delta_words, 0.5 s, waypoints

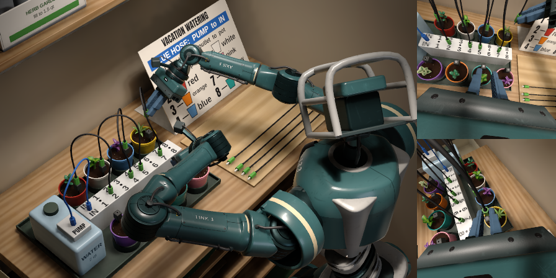R -168 1303 1482, -61 69 -40, -56 -1 83, 14. L -71 1280 1252, -46 74 49, 72 -1 69, 22. Base. Camera 1488, 0 69 72, 100 -1 0

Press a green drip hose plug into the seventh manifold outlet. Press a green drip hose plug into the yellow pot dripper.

R left 6 down 11 near 4 tipaway 0 close 14 L left 4 up 2 near 5 tipaway 0 B500500500
